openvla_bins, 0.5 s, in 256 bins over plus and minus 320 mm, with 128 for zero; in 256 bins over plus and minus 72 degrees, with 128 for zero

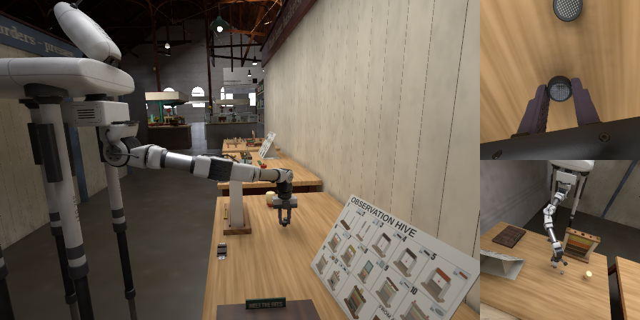R 212 292 1172, 3 98 18, 100 -4 3, 28. Base. Camera 560, -3 -98 -19

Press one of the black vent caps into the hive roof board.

124 83 120 128 129 129 0 128 128 128
